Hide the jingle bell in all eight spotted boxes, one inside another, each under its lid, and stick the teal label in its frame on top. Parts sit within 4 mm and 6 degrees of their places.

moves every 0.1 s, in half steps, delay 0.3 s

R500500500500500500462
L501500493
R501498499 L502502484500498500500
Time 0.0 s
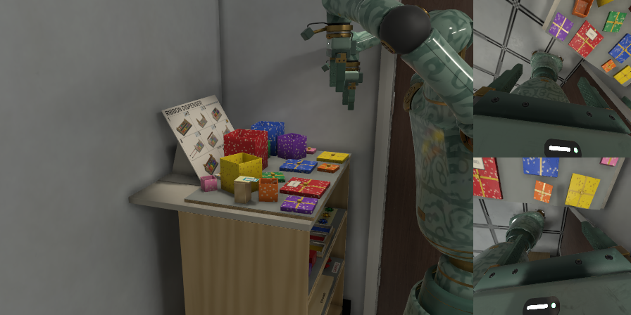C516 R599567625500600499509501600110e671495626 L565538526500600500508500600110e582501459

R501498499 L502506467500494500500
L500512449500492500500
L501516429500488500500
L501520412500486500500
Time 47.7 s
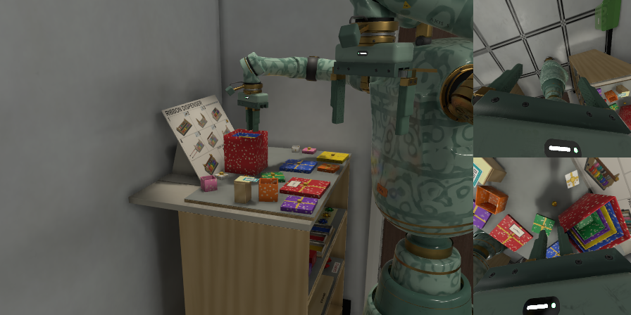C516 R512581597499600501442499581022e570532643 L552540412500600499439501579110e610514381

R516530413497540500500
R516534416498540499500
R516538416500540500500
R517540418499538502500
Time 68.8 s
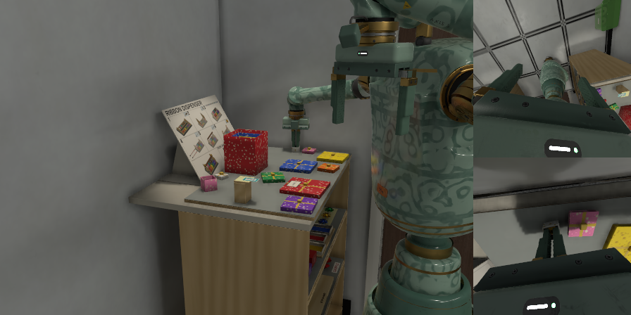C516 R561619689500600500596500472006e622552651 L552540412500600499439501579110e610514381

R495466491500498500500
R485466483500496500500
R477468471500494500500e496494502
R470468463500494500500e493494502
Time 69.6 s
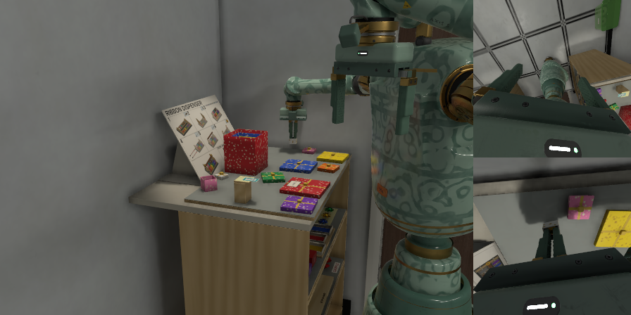C516 R558609684500600500597500475006e622548651 L552540412500600499439501579110e610514381

R467468458500492500500
R467466458500492500500
R467466458500494500500
R467466458498494499500
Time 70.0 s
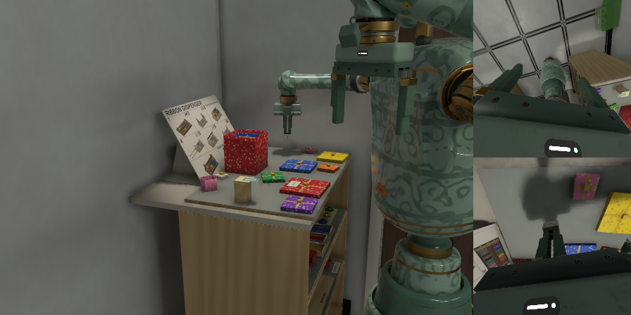C516 R550601674500600501598500481006e619546652 L552540412500600499439501579110e610514381

R467466458498492499500
R467468458500492500500e470490502
R467468458499492502500e469496501
R467466458499494502500
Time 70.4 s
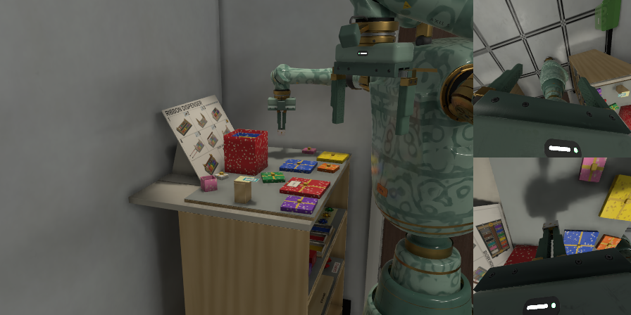C516 R542594665500600501599500486006e614542653 L552540412500600499439501579110e610514381

R467466458500494500500
R467468458500492500500
R463470453500492500500
R457474445500490500500
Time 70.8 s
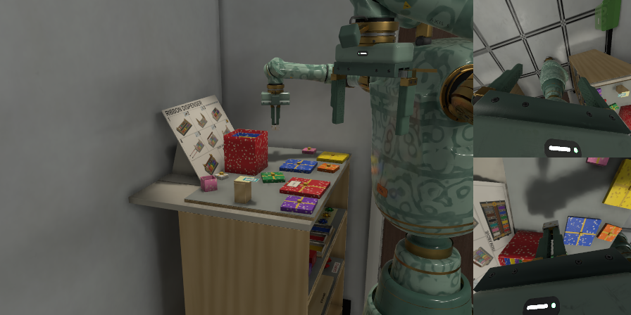C516 R535587656500600500600500492006e608540653 L552540412500600499439501579110e610514381

R444482432500488500500
R436492420500486500500
R431498414500486500500
R429498413499484502500
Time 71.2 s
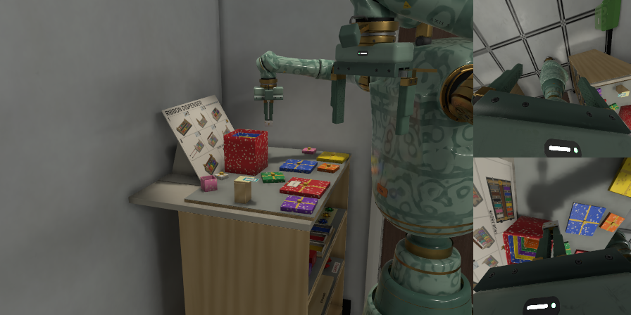C516 R527581646500600500600500498006e599536653 L552540412500600499439501579110e610514381

R429498413499484502500
R429498413499484502500e416472461
R429498413500486500500
R431498417502486501500
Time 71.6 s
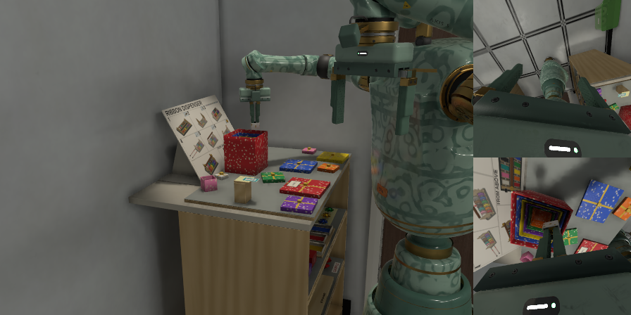C516 R513580628500600501600500509006e583530649 L552540412500600499439501579110e610514381

R441510427499486502500
R449518439499488502500
R458526451499492502500
R464530456500492503500
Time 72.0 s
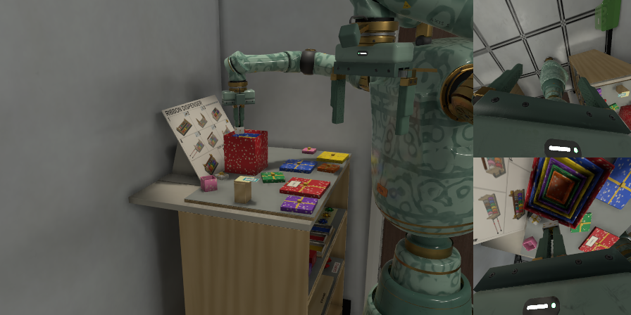C516 R498581609501600501598499520006e565525639 L552540412500600499439501579110e610514381

R464530458500492503500
R464530458500492500500
R464530458500492500500
R465530457500492503500
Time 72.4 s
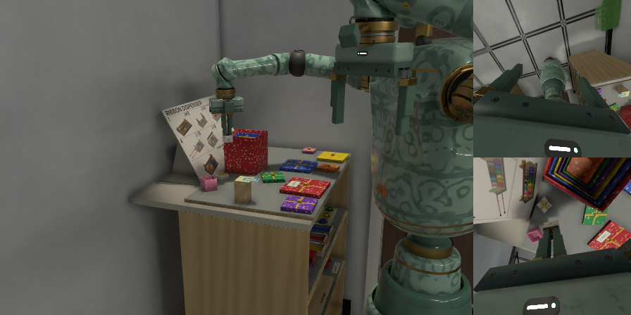C516 R489586598500600500596500527006e554526630 L552540412500600499439501579110e610514381

R465530457500494503500
R465532457500494500500
R466532460500492500500
R469530462499492502500
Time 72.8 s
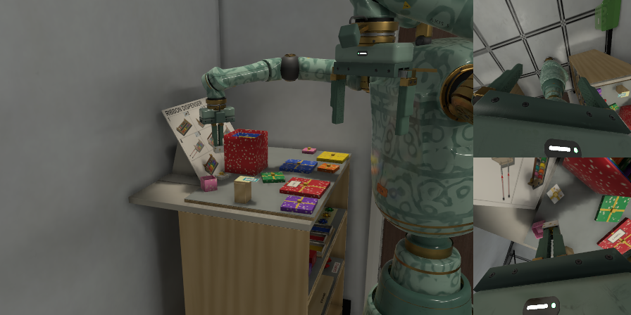C516 R481593588500600501595500533006e546529621 L552540412500600499439501579110e610514381

R478530473
R487528484500498503500
R495526493
R498520499
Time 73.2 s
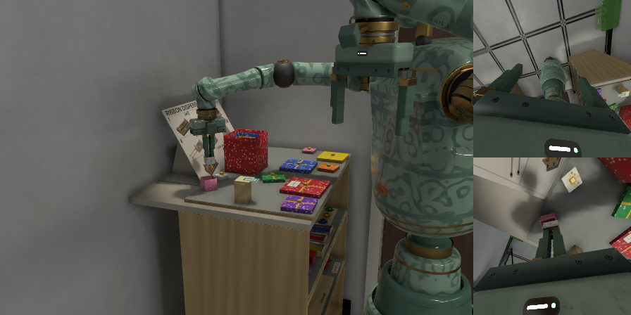C516 R474600579501600500593499537006e539534610 L552540412500600499439501579110e610514381

R500512500500500500500
hold
hold
hold
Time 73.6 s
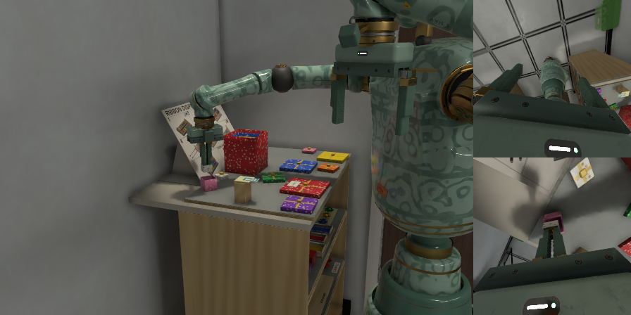C516 R472606577500600500592500538006e538537606 L552540412500600499439501579110e610514381

hold
hold
R502498501
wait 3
R507506495499498502500
R511514493498496503500
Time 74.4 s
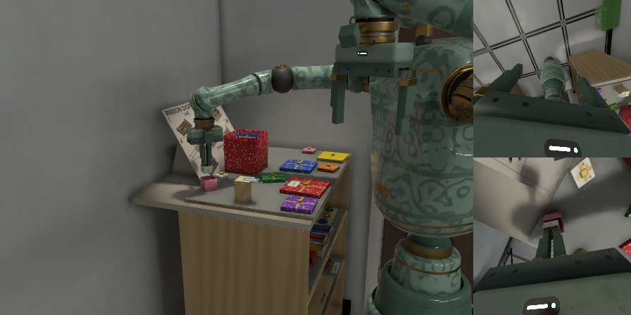C516 R472606577500600500592500538006e538537606 L552540412500600499439501579110e610514381

R509522495
R504526498
R501530498
R500530500
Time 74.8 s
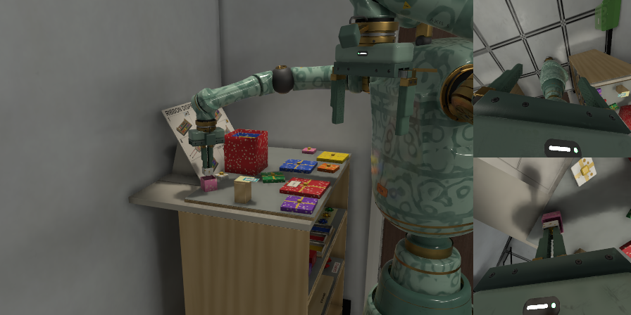C516 R473608576498600499592502540006e538538608 L552540412500600499439501579110e610514381

R500532500
R500530500
R501524498
R503518500
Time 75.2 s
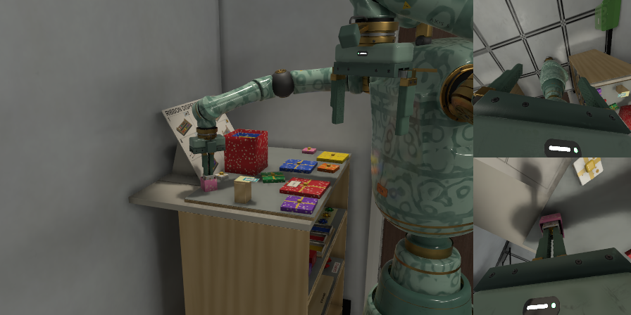C516 R473615576499600499592502540006e538541607 L552540412500600499439501579110e610514381

R502510501
hold
hold
hold
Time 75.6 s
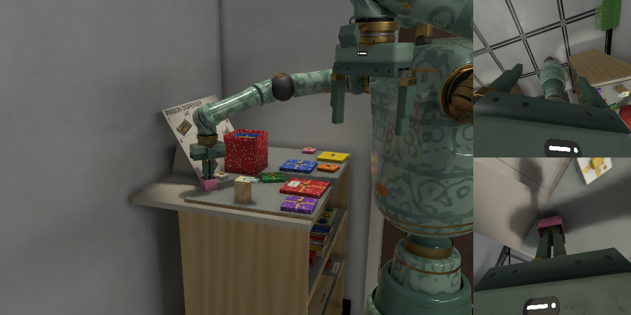C516 R474620576499600499592502540006e538544606 L552540412500600499439501579110e610514381

R500494500
R500490500
R501492498
R502498497
R501502498500502500500
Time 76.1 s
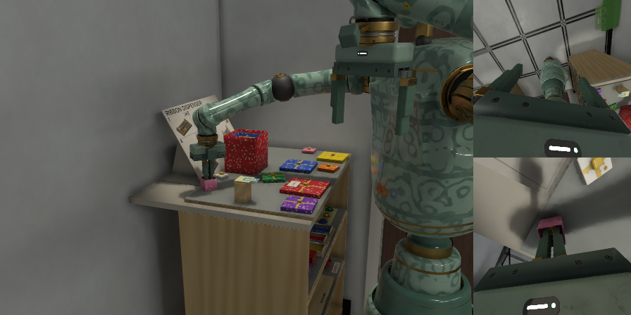C516 R473619576498600499592502540006e538544606 L552540412500600499439501579110e610514381

R500504500
R502504501
hold
hold
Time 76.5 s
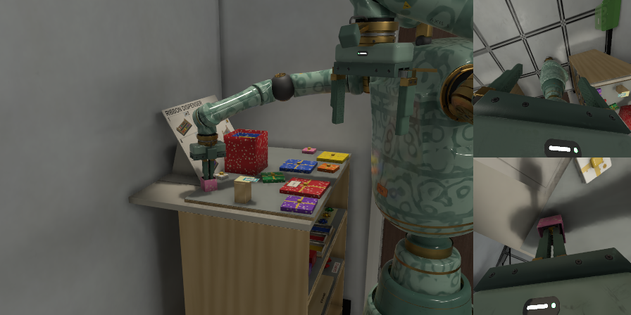C516 R474619576498600499592502539006e538544606 L552540412500600499439501579110e610514381

R500500500
hold
hold
hold
R501498498500500500495
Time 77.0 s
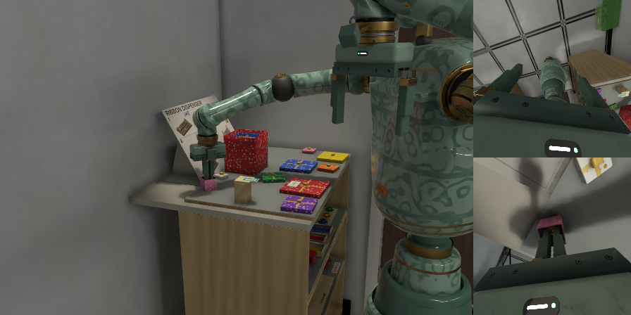C516 R474620576498600499592502539006e538544606 L552540412500600499439501579110e610514381

hold
hold
hold
R502498501
R502490501
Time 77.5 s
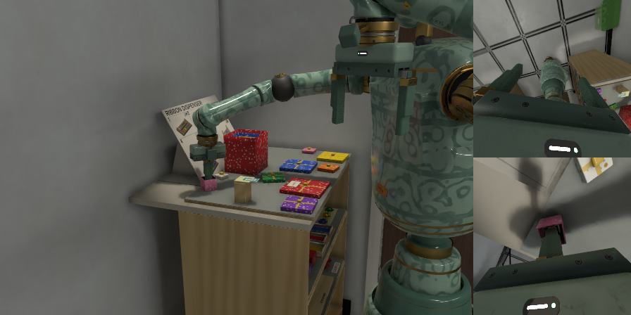C516 R474620576499600499592502539000e538544606 L552540412500600499439501579110e610514381

R502480501
R502466504500498500500
R504456511502496501500e505470517
R508460525504490501500
R515470542509484502500
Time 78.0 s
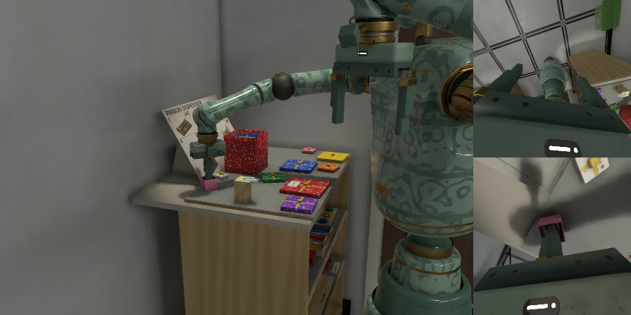C516 R474617576499600499592502539000e538543606 L552540412500600499439501579110e610514381

R521478560512478504500
R525480571515474507528
R526486577515472507500
R524492576514472508500
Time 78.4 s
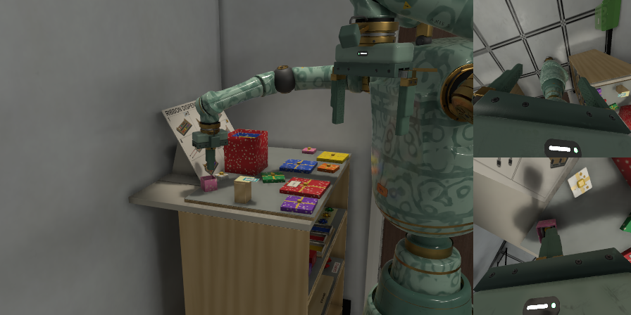C516 R476610582497600504588501547000e540538611 L552540412500600499439501579110e610514381

R520502565512476507500
R516510551509482505500
R511524532506488502500
R506534518503492502500
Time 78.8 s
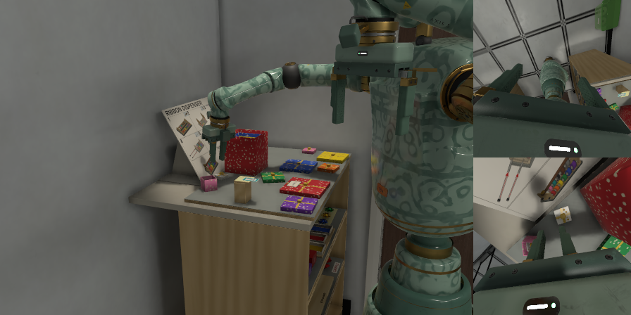C516 R480607598489599512577501564028e548536624 L552540412500600499439501579110e610514381

R504532508
R500522503
R500512500
hold
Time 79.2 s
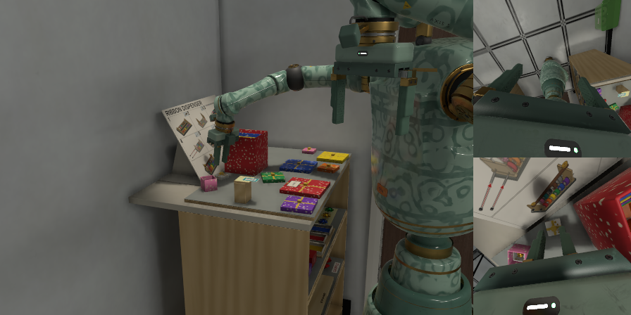C516 R482613604485598515571500571028e553538629 L552540412500600499439501579110e610514381

hold
hold
R501504498
R503512500
R502524501
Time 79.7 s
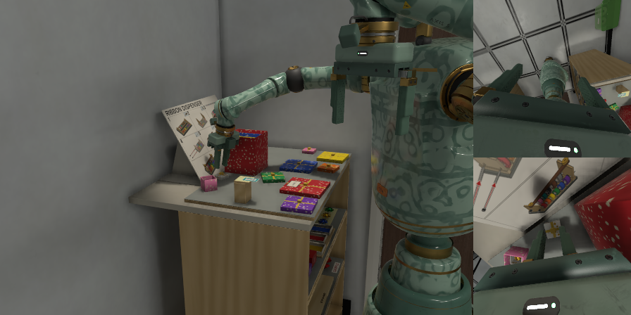C516 R482615605485598515571500571028e553540629 L552540412500600499439501579110e610514381

R502530501
R502526501
R500516500
hold
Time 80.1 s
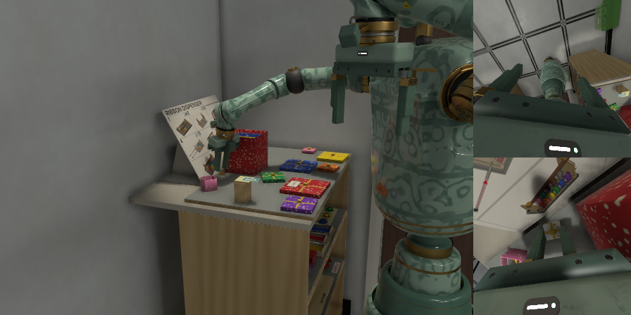C516 R483619605485598515571500570028e552541628 L552540412500600499439501579110e610514381

R501502498
R501500498500500500472
hold
R502500501
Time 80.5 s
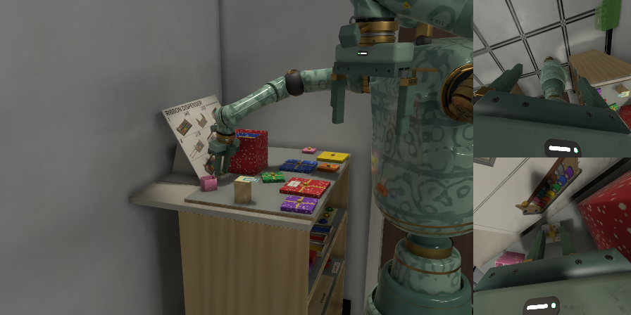C516 R483622605485598515571500570028e552543627 L552540412500600499439501579110e610514381

hold
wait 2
R500490500
R500478500
R500458500e502476507
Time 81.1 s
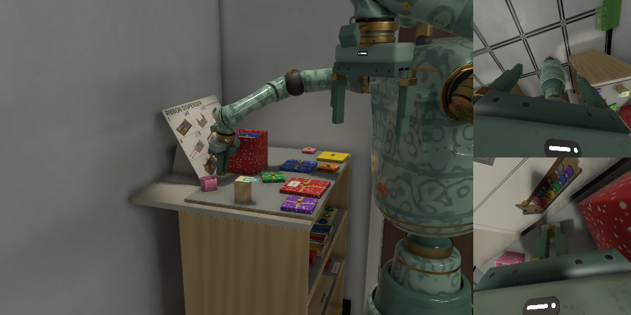C516 R483622604485598515571500570012e552543627 L552540412500600499439501579110e610514381

R501444498e504470508
R501440493500502500500e503472505
R496446486500506500500e494476495
R488458467500514500500
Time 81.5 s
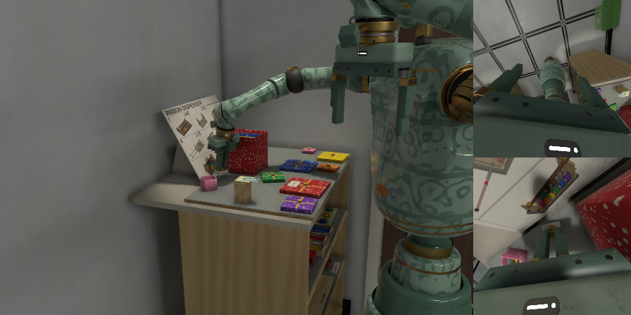C516 R482616605485598515571500571012e552541628 L552540412500600499439501579110e610514381

R478470447500522500500
R471478431500528500500
R467484423500532500500
R470490425502532501500
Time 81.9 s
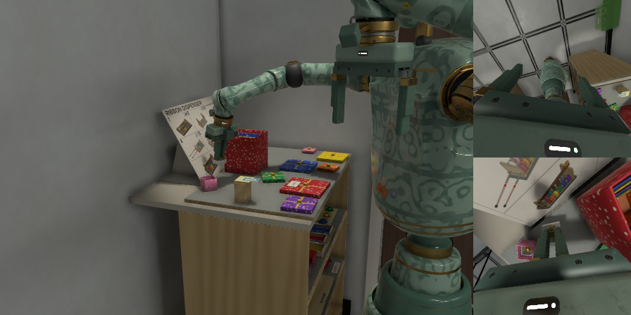C516 R481606600486598516576500565012e551535627 L552540412500600499439501579110e610514381

R474498433502528501500
R480512451500520500500
R487522469499514502500
R494524485499508502500
